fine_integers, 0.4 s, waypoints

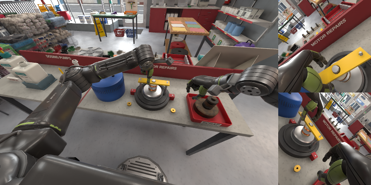R 450 -184 175, 10 6 -99, 87 49 11, 15, tips 16 25 123, 16 68 124, 6 43 73, -10 40 66, -21 39 59. L 550 38 157, 0 -3 -100, -100 -2 0, 55, tips 15 -12 124, 24 -82 126, 6 -81 126, -10 -40 63, -22 -40 57. Base. Camera 101 14 521, 66 13 -74, 19 -98 0
44990,-18386,17536,15564,26574,1513,1550,1565,2517,12327,1611,6801,12415,592,4332,7310,-986,4007,6552,-2127,3898,5887,54998,3846,15664,22229,-21822,312,5463,1535,-1191,12432,2407,-8164,12566,640,-8144,12552,-996,-3973,6264,-2156,-3963,5747,0,0,0

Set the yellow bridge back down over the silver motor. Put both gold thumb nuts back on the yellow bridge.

44764,-16004,15342,14828,27465,610,2636,1506,1780,12392,1538,7576,12494,636,4335,7445,-985,4005,6633,-2094,3895,5934,53142,5819,18583,20742,-23299,230,5464,1540,-1157,12420,2405,-8157,12569,640,-8232,12551,-1005,-3908,6395,-2138,-3924,5895,9,-3,0
